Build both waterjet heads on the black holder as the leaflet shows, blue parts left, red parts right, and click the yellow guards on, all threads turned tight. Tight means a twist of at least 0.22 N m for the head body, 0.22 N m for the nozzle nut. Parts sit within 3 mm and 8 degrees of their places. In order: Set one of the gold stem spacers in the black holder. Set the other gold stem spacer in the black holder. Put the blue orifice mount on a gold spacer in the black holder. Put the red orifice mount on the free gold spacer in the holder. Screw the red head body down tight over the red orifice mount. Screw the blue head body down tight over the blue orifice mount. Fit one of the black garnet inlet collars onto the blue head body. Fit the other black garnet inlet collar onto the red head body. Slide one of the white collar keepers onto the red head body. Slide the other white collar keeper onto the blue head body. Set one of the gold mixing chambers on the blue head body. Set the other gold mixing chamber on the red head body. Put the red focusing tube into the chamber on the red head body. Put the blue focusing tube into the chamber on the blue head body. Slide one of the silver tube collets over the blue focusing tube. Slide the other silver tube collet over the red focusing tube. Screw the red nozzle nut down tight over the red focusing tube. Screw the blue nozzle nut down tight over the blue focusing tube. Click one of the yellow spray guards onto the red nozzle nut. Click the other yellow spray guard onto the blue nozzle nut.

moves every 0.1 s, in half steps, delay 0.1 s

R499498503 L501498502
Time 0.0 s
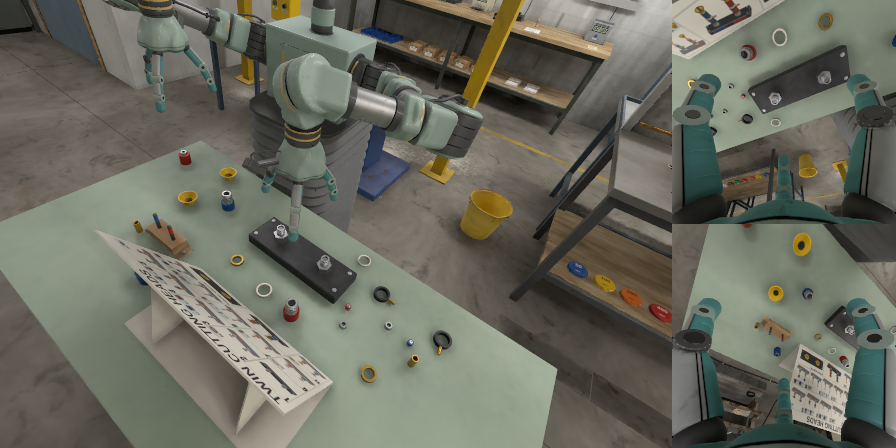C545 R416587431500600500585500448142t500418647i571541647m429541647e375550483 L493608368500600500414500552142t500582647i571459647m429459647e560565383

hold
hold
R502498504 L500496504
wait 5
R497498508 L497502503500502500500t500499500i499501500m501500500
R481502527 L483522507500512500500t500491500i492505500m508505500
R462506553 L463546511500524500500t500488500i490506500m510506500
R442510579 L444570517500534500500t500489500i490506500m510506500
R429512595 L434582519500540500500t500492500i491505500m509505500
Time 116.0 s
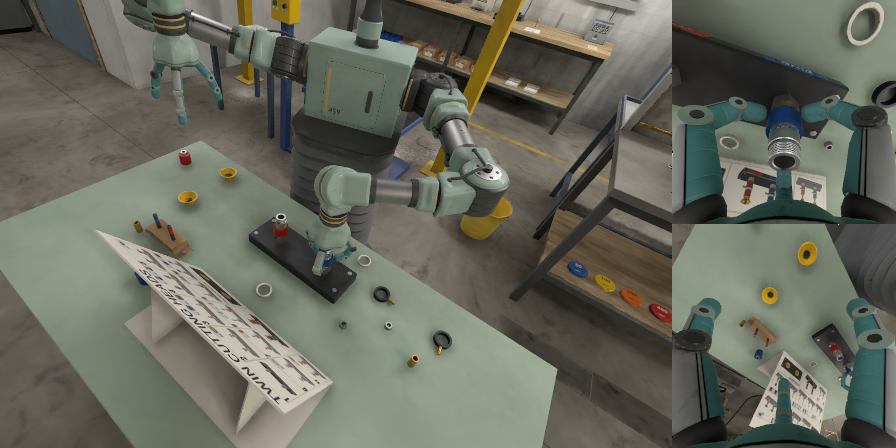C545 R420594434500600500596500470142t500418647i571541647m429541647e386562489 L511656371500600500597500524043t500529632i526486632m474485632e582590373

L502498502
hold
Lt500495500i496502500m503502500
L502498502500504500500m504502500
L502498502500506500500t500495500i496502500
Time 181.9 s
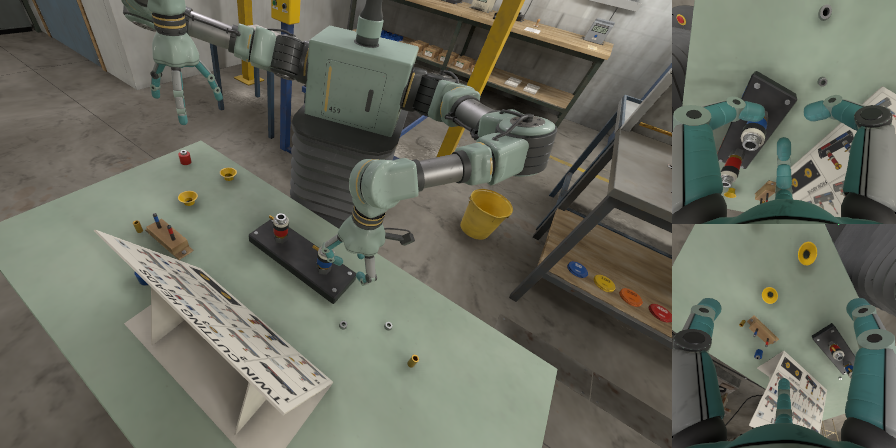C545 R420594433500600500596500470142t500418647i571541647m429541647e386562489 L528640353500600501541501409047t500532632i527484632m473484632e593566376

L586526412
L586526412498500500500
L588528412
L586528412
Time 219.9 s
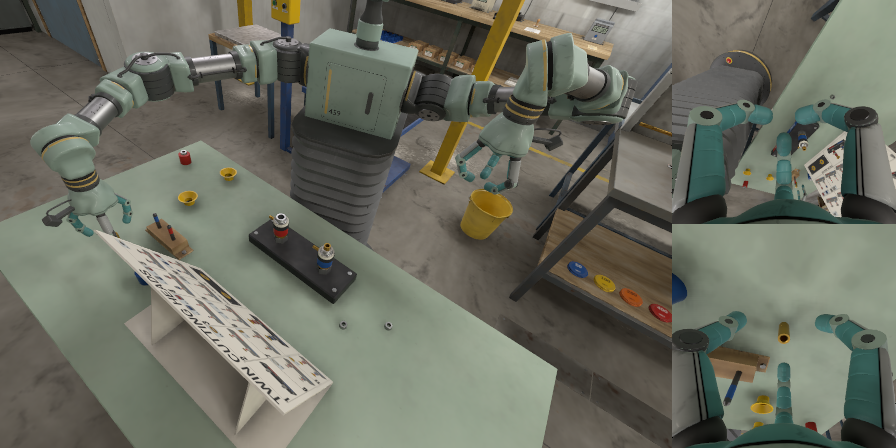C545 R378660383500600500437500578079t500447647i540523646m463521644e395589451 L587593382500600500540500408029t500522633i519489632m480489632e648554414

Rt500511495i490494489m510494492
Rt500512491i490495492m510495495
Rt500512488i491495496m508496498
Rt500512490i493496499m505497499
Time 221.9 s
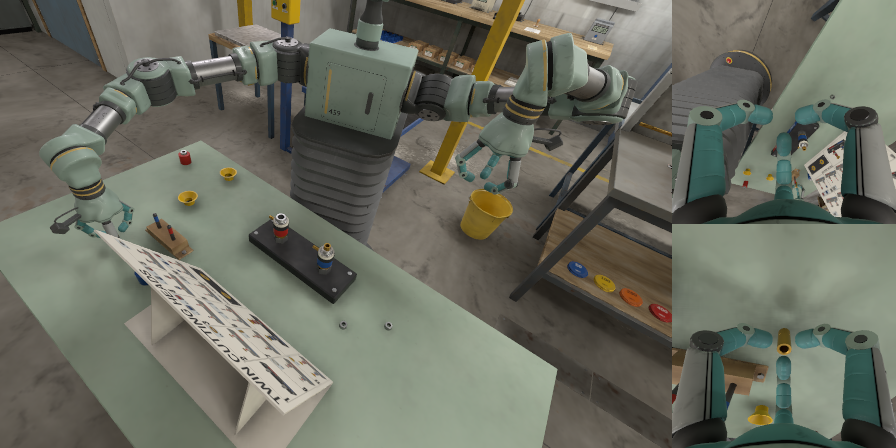C545 R379666384500600500437500578029t500477633i519511633m480511633e395593451 L587593382500600500540500408029t500522633i519489632m480489632e648554414

R500528502
R502516502
R502506502
hold
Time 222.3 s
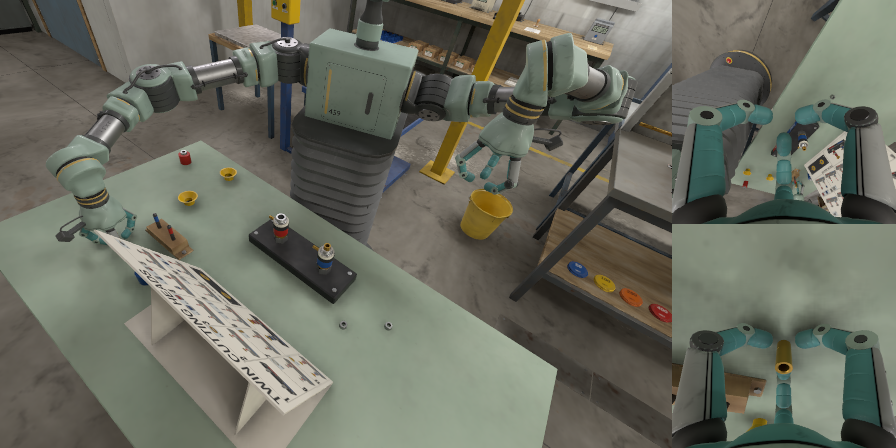C545 R378672384500600500437500578029t500478633i519511632m480511633e396596450 L587593382500600500540500408029t500522633i519489632m480489632e648554414

hold
R500494502
R501484504
R503476504
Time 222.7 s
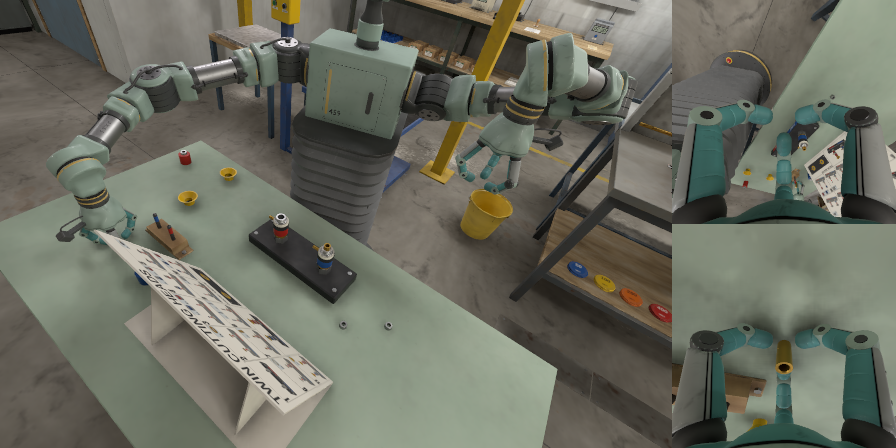C545 R379672384500600500437500578029t500478632i519511632m481511632e396596450 L587593382500600500540500408029t500522633i519489632m480489632e648554414

R501470504
R503470504
R500472502
R500482502
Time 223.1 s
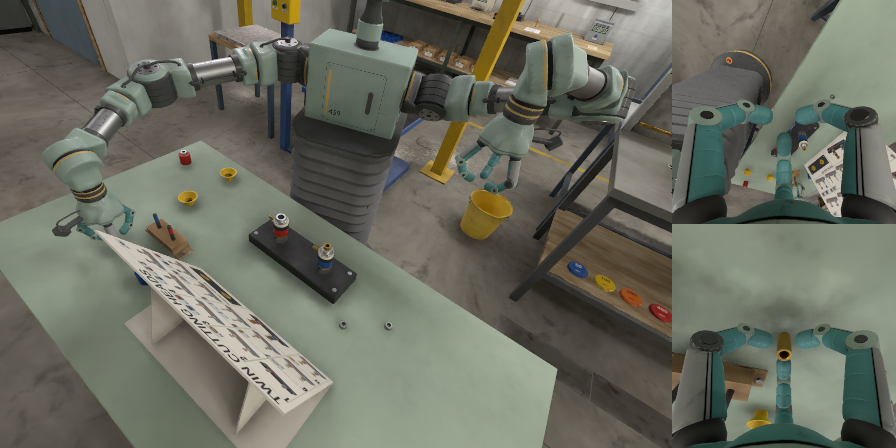C545 R379667384500600500437500578029t500477633i519511632m480511633e395594451 L587593382500600500540500408029t500522633i519489632m480489632e648554414

R500490502
hold
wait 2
Rt500505500i496498500m505498500
hold
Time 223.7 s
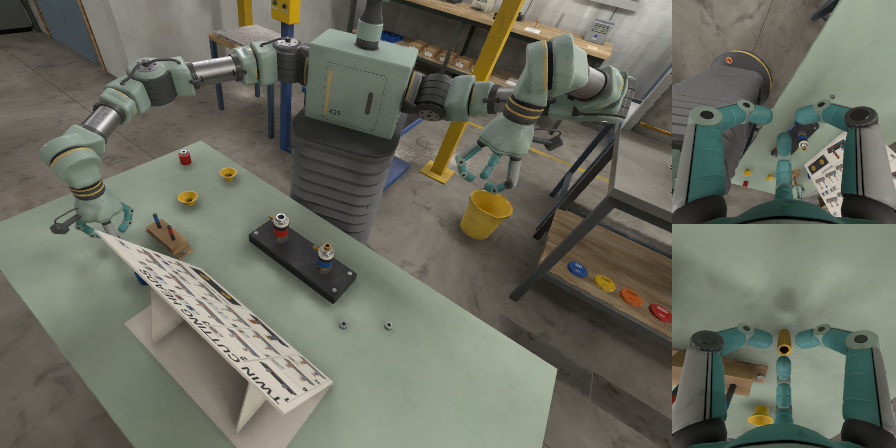C545 R379666384500600500437500578029t500477633i519511632m480511633e395593451 L587593382500600500540500408029t500522633i519489632m480489632e648554414

Rt500505500i496498500m505498500
Rt500504500i496497500m505497500
Rt500504500i496497500m505497500
Rt500504500i496497500m505497500
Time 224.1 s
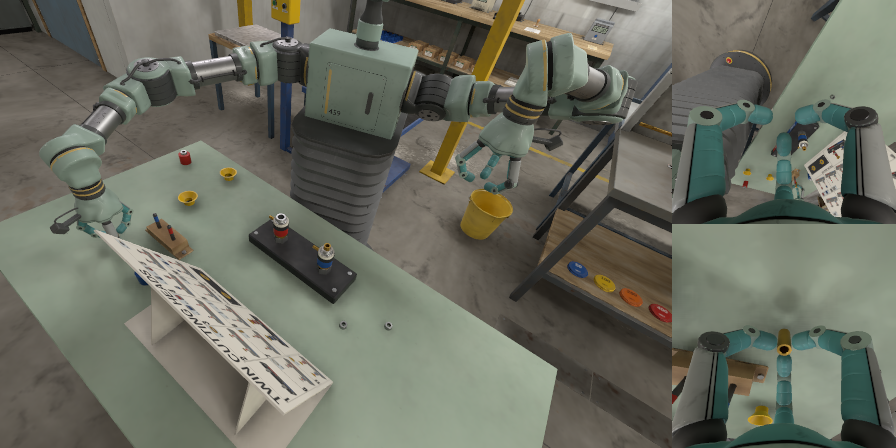C545 R379666384500600500437500578018t500483633i515509633m486509633e395593451 L587593382500600500540500408029t500522633i519489632m480489632e648554414

Rt500504500i495498500m505497500
Rt500501499i498499499m502498498
Rt500503497i494497496m506497495
R500494502t500505495i491495493m509495492
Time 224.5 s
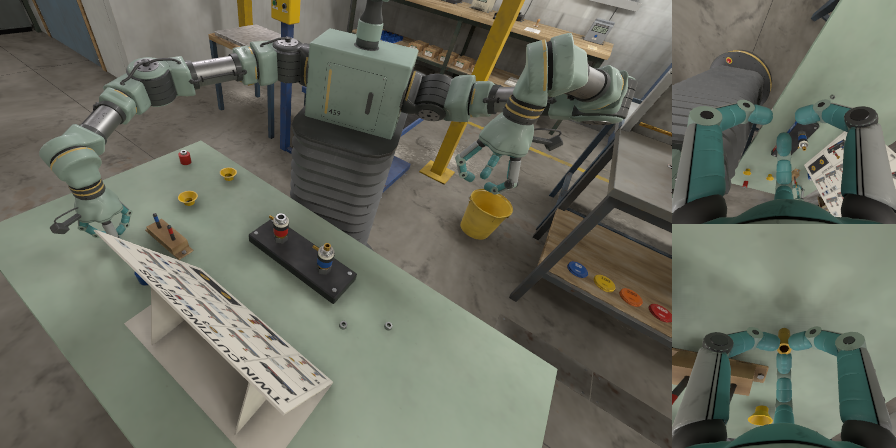C545 R379666384500600500437500578012t500486633i513507634m488507634e395593451 L587593382500600500540500408029t500522633i519489632m480489632e648554414

R503472504i491495493
R505444507
R520420527
R540414551i492496494
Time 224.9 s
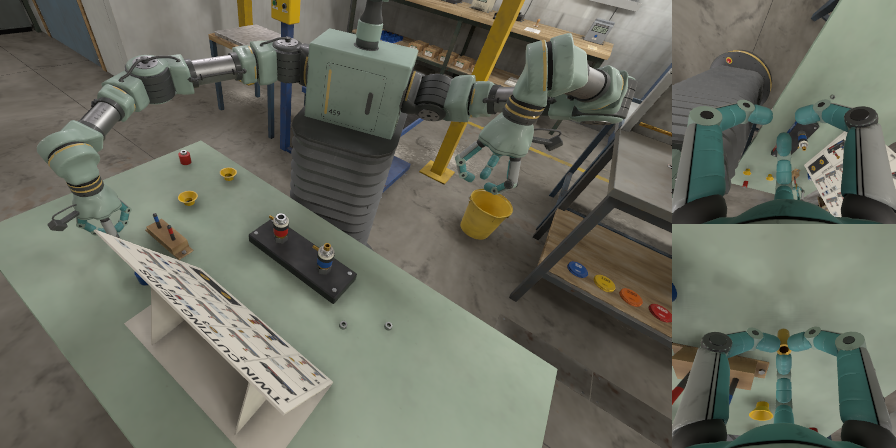C545 R379663384500600500437500578011t500486632i512506632m489506632e395590452 L587593382500600500540500408029t500522633i519489632m480489632e648554414

R557420572
R567432583500500500500
R577446581
R590456573
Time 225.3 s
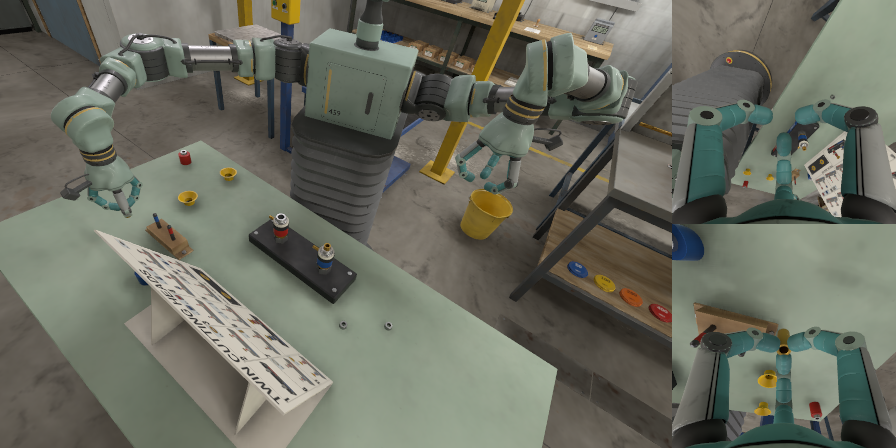C545 R387648395500600500437500578011t500486631i512506632m489506632e388583466 L587593382500600500540500408029t500522633i519489632m480489632e648554414

R605470553
R616484533
R623500510
R623510496
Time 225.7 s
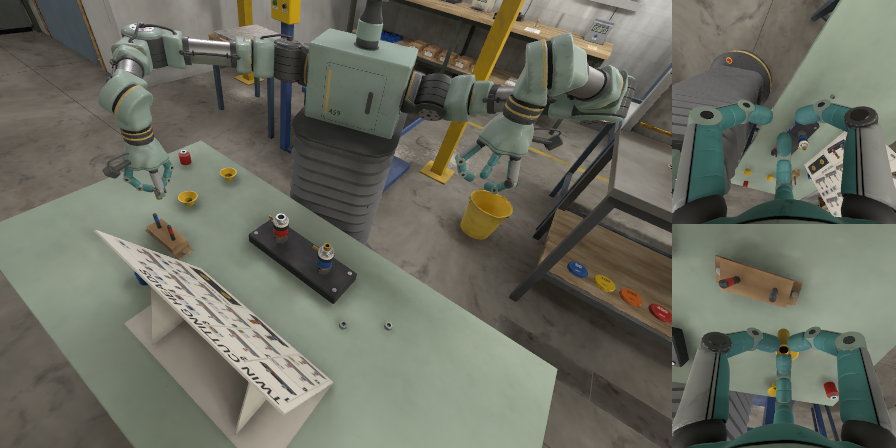C545 R405642405500600499437500578011t500486631i512506632m489506632e386580473 L587593383500600500540500408029t500522633i519489632m480489632e647554414

R608514490
R588512491
R552506494
R524500498
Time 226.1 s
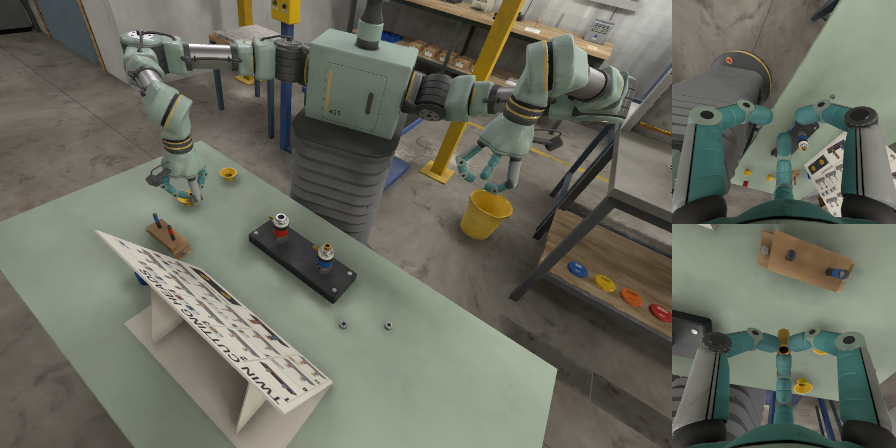C545 R425644404500600500437500578011t500486631i512506632m489506632e389582464 L587593382500600500540500408029t500522633i519489632m480489632e647554414

hold
hold
hold
hold
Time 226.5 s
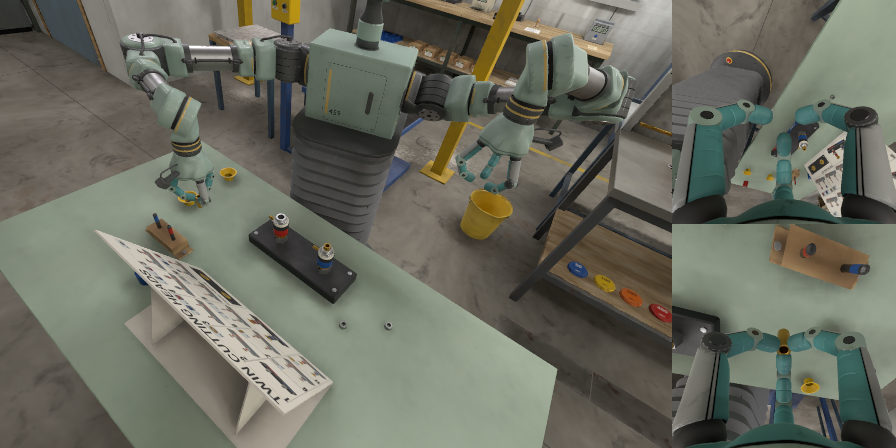C545 R428645403500600500437500578011t500486631i512506632m489506632e390583462 L587593382500600500540500408029t500522633i519489632m480489632e647554414

hold
R498498502
R498500502
hold
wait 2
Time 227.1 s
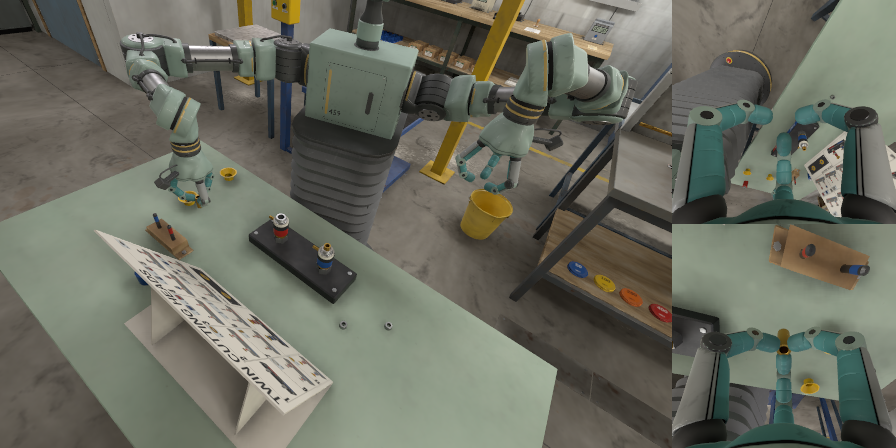C545 R428645403500600500437500578011t500486631i512506632m489506632e390583462 L587593382500600500540500408029t500522633i519489632m480489632e647554414

B500501500
B502508500
B505521500
B508536500
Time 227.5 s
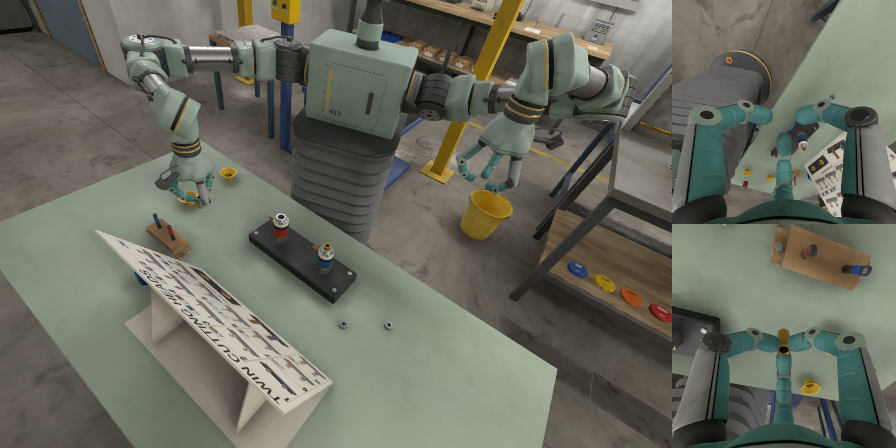C545 R429645403501600500437501578011t500486631i512506632m489506632e391583462 L588593382500600500540500408029t500522633i519489632m480489632e648554413

B510548500
B512554500
B512554499
B510549499
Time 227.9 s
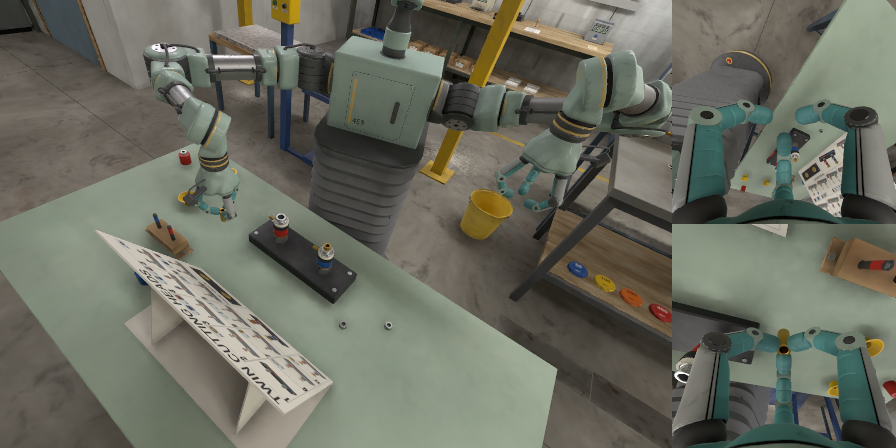C545 R449645391500600500437500578011t500486631i512506632m489506632e407583452 L608594370499600501540501408029t500522633i519489632m480489632e665554404

B508539500
B505524500
Rt500504498i491497494 B502509500
hold
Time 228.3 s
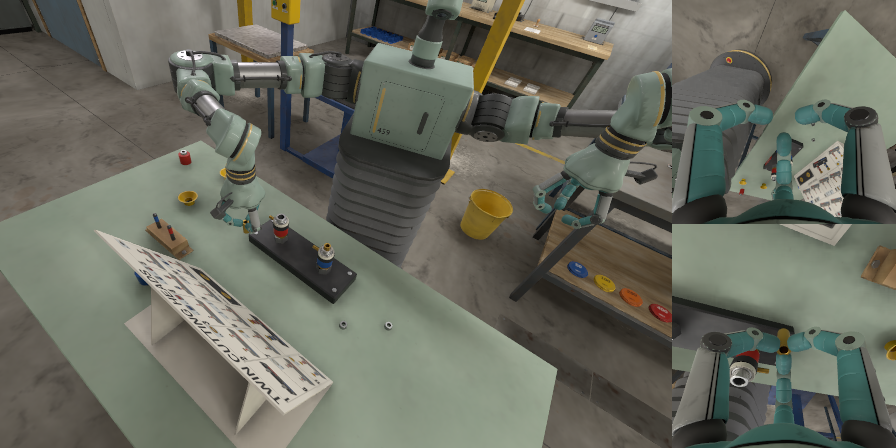C545 R462645384500600500437499578011t500486631i512506632m489506632e422583445 L621594363499600501540501408029t500522633i519489632m480489632e680553395

hold
hold
hold
hold
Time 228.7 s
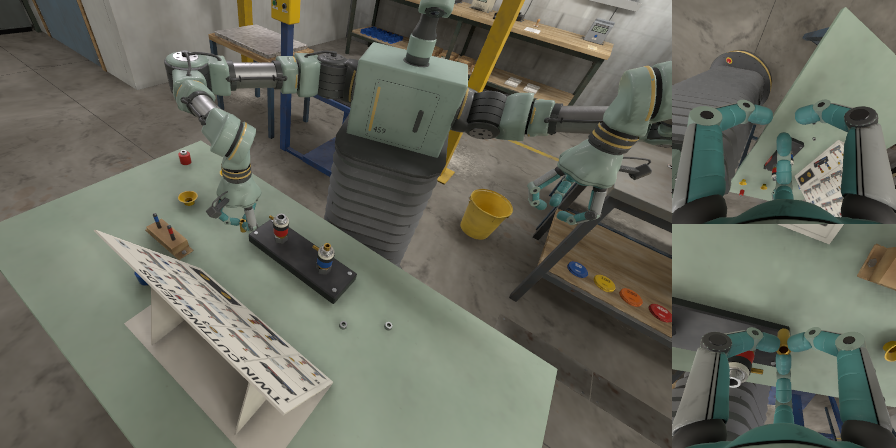C545 R459645385500600500437500578011t500486632i512506632m489506632e422583445 L619593364500600500540500408029t500522633i519489632m480489632e680553395

hold
hold
hold
hold
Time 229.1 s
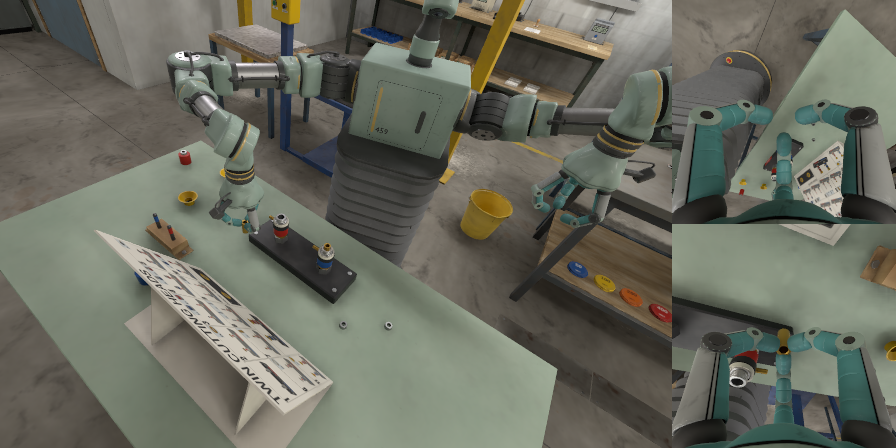C545 R461645385500600500437500578011t500486632i512506632m489506632e422583444 L620593364500600500540501408029t500522633i519489632m480489632e680554395

hold
hold
R528480512
R556460524
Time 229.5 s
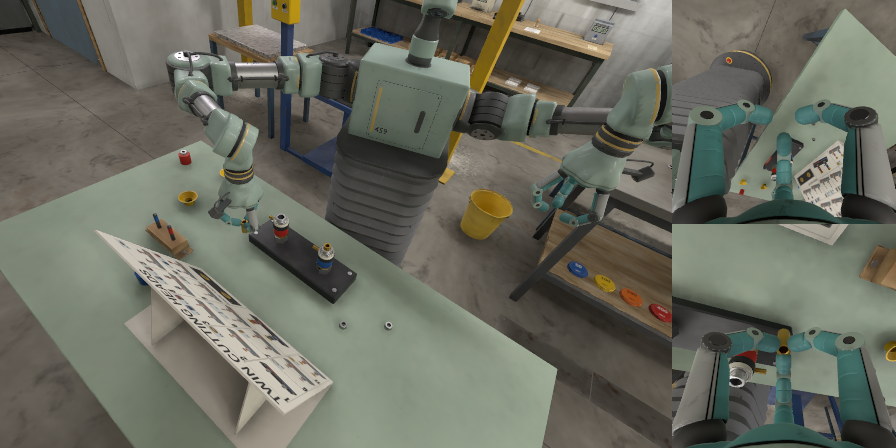C545 R460645385500600500437500578011t500486632i512506632m489506632e422583444 L620593364500600500540500408029t500522633i519489632m480489632e680554395

R584440536
R593436540
R584460536
R567486528
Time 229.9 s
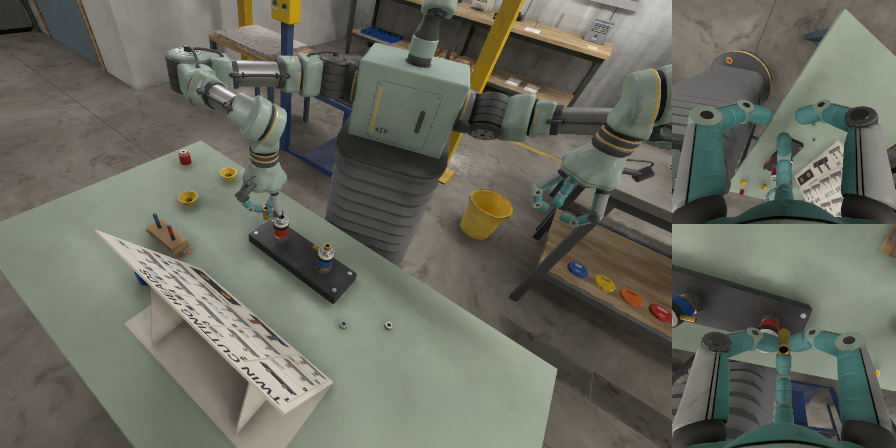C545 R475635391500600500437500578011t500486632i512506632m489506632e424579441 L620593364500600500540500408029t500522633i519489632m480489632e680554395

R539504516
hold
hold
hold
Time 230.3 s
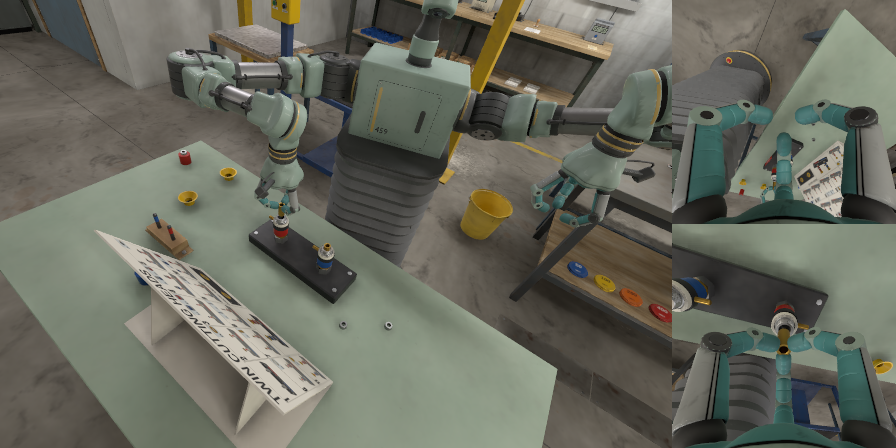C545 R482636393500600500437500578011t500486632i512506632m489506632e426579436 L620593364500600500540500408029t500522633i519489632m480489632e680554395

hold
R499502504
R499508504
R499510504
R498510502
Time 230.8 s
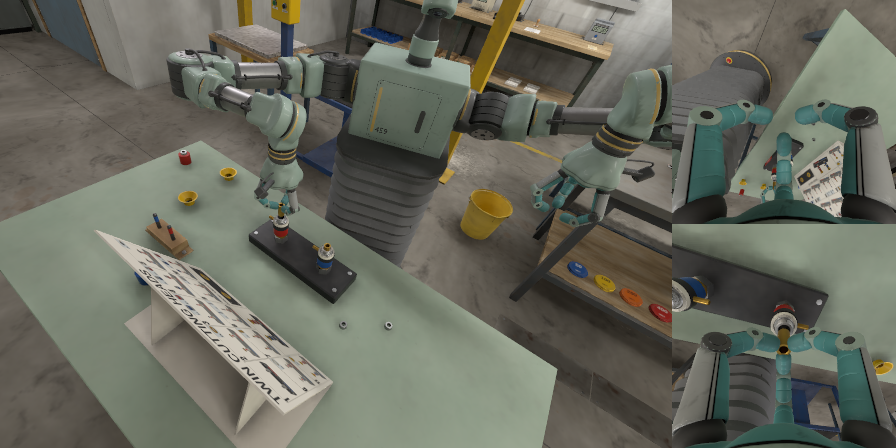C545 R482636393500600500437500578011t500486632i512506632m489506632e426580436 L620593364500600500540500408029t500522633i519489632m480489632e680554395

R498508502
R500510502
hold
hold
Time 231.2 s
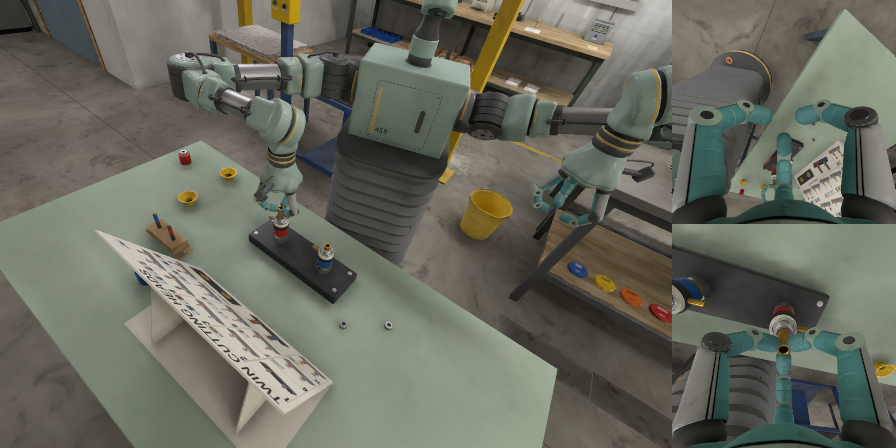C545 R481638393500600500437500578011t500486632i512506632m489506632e426581436 L620593364500600500540500408029t500522633i519489632m480489632e680554395

hold
R500510502
R500520502
R498526502
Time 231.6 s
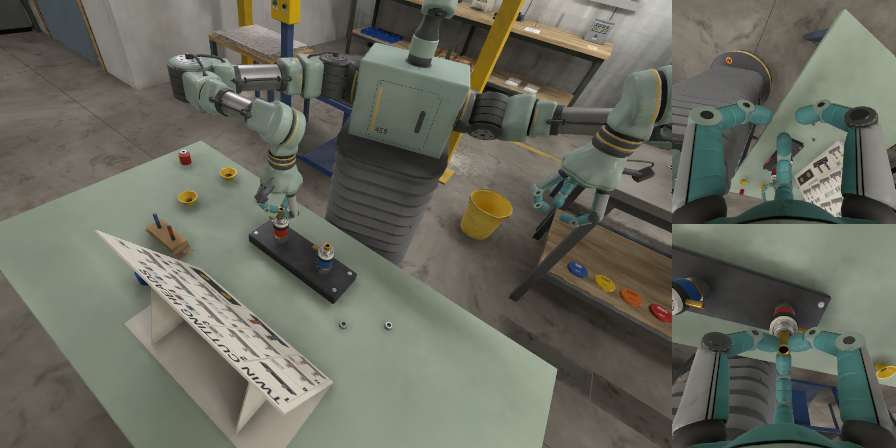C545 R482640393500600500437500578011t500486632i512506632m489506632e426581436 L620593364500600500540500408029t500522633i519489632m480489632e680554395

R498520502
R499512504
Ri492495494m509497494
hold
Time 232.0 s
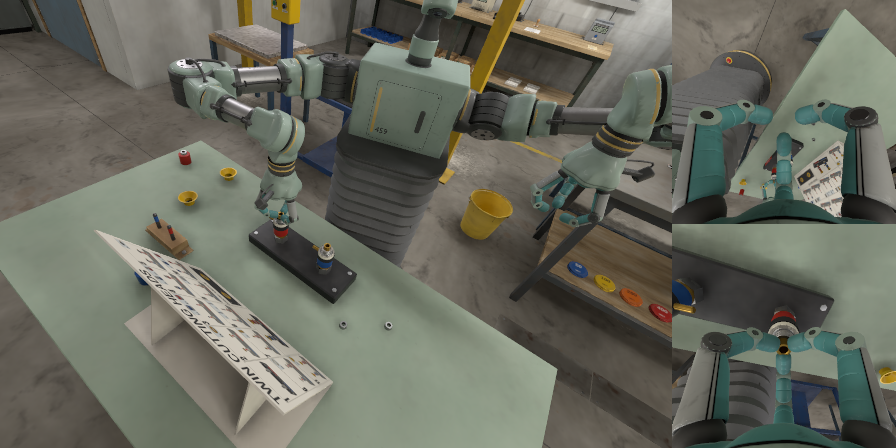C545 R481644393500600500437500578011t500486632i512506632m489506632e426584436 L620593364500600500540500408029t500522633i519489632m480489632e680554395

hold
Rt500502499i495498497m505498497
Rt500501500i499500500m500499500
Rt500498500i501501500m498500500
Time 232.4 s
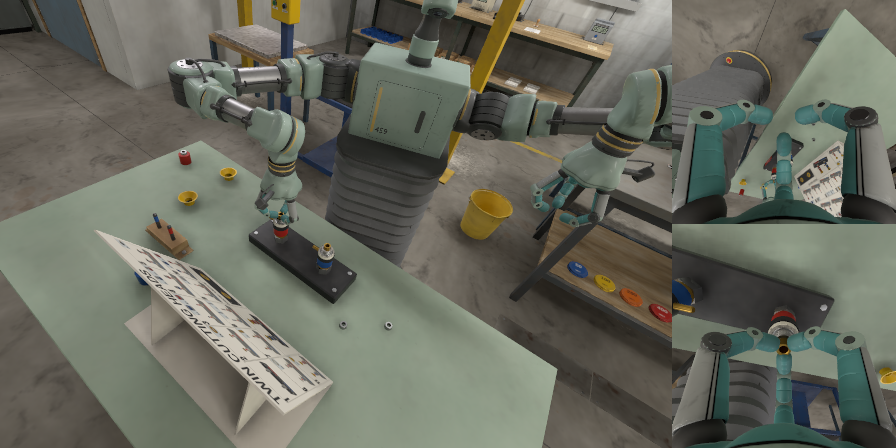C545 R482644394500600500437500578011t500486632i512506632m489506632e426584436 L620593364500600500540500408029t500522633i519489632m480489632e680554395

R500494502t500497500i502502500m497501500
R498472502t500496500i503502500m497502500
R492450501t500493500i506504500m493504500
R463440498t500495500i505503500m494504500
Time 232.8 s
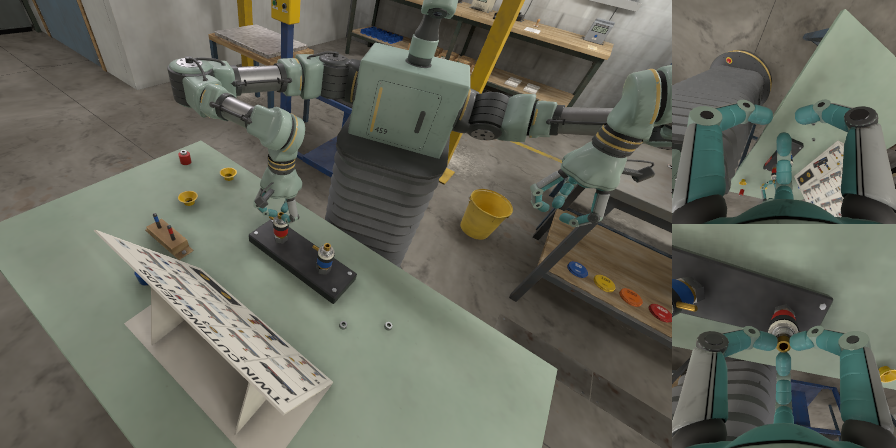C545 R481641393500600500437500578018t500482632i515508632m486508632e426583436 L620593364500600500540500408029t500522633i519489632m480489632e680554395

R430448493
R399472489
R385494487
R377510487i500501500
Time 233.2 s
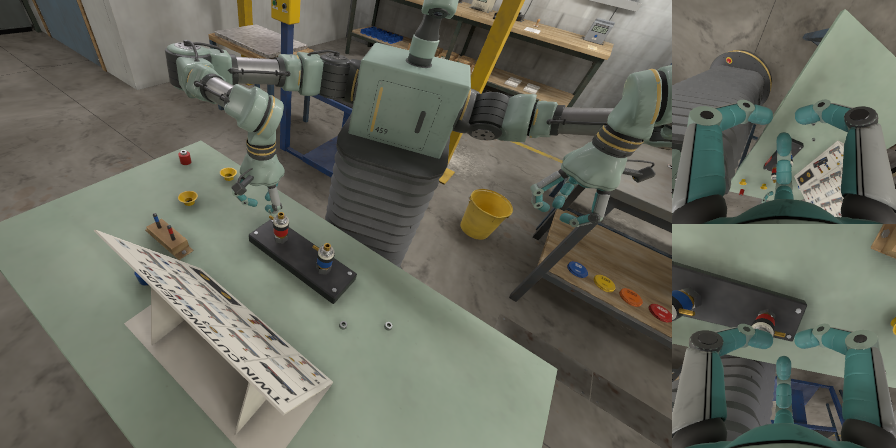C545 R471634392500600500437500578028t500478632i519510632m481511632e423578443 L620593364500600500540500408029t500522633i519489632m480489632e680554395

R377512487
R377514487
R379512486
R379512486
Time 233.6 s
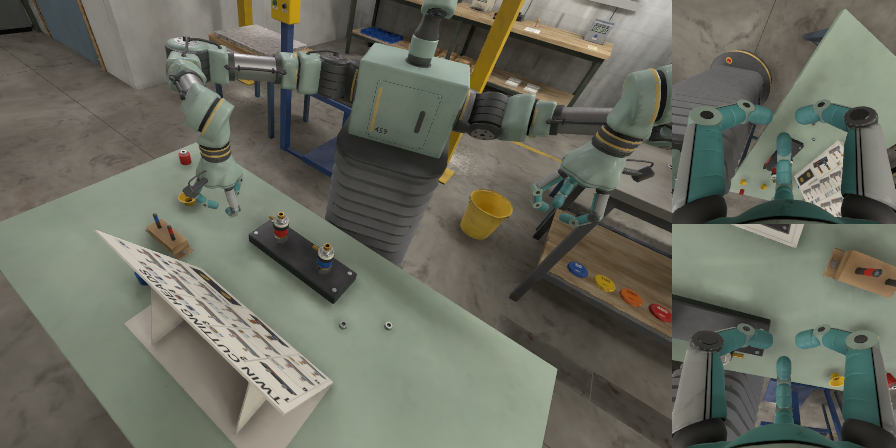C545 R449636389501600500437500578029t500478632i519511632m480511632e419578453 L620593364500600500540500408029t500522633i519489632m480489632e680554395

R377512487
R379518486
R387526487
R416542491
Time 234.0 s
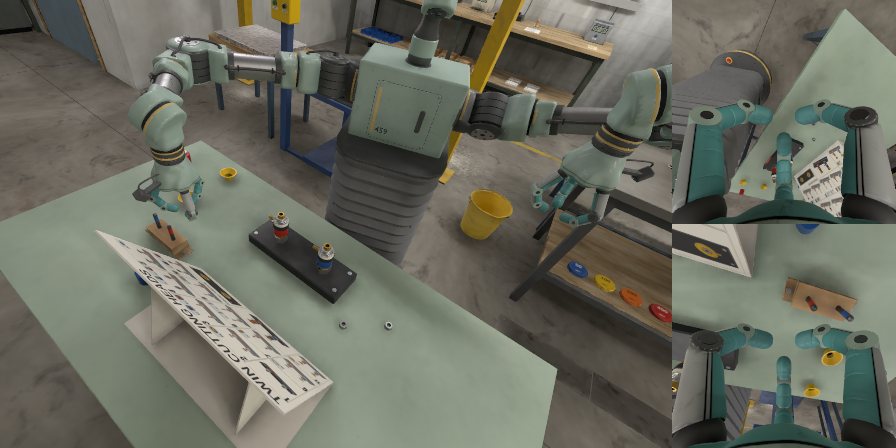C545 R424640386501600500437500578029t500478632i519511632m480511632e418579457 L620593364500600500540500408029t500522633i519489632m480489632e680554395

R449552496
R478540499
hold
hold
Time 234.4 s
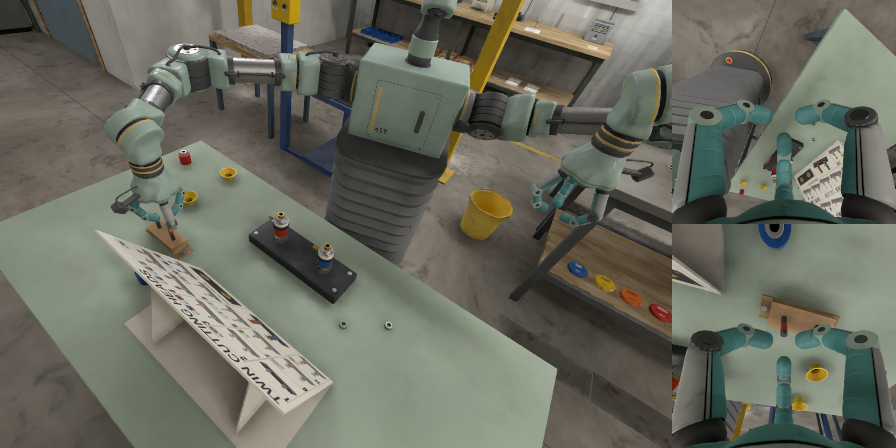C545 R414648385501600500437500578029t500478632i519511632m480511632e419582455 L620593364500600500540500408029t500522633i519489632m480489632e680554395

R502496502
hold
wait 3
R504496501
hold
